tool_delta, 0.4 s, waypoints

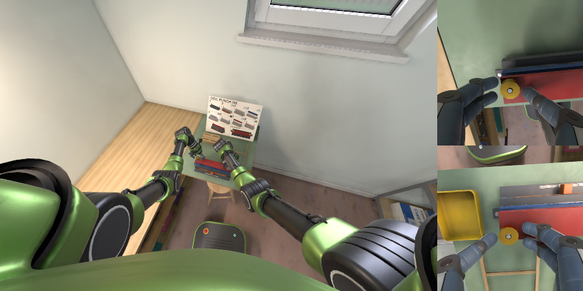R 81 909 420, -1 100 0, -97 -1 25, 33, tips 0 -26 145, 12 25 147, -12 24 146. L -148 909 486, -1 100 0, 88 1 -47, 33, tips 0 26 146, 12 -24 146, -12 -24 147. Base. Head 7 57. Camera 1016, 0 84 54, 100 0 0

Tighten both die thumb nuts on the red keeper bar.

R500498500501501381499t500500500i500500500m500500500 L501500499498500372499t500500500i500501500m500500500 B500500500
